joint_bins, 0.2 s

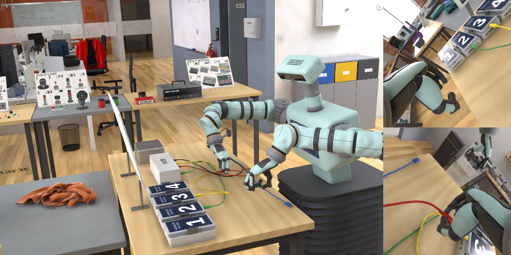R joints 104 37 -71 84 129 -71 -4, 519 69 94, -1 -1 -100, 0 100 -1, 3, tips 15 28 91, 15 48 92, 5 38 53. L joints 74 103 -47 123 103 -76 70, 500 335 131, 0 0 -100, -100 0 0, 14, tips 14 -21 90, 14 -58 92, 5 -36 63. Torso joints 160. Base. Camera 1011 1408 696, -26 -93 -28, -96 28 -5

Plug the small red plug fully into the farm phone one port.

129 116 130 115 133 123 120 0 128 128 128 128 128 128 128 128 128 128 128 128 128 128 127 129 44 128 128 128 128 128 128 128 128 128 128 128 128 128
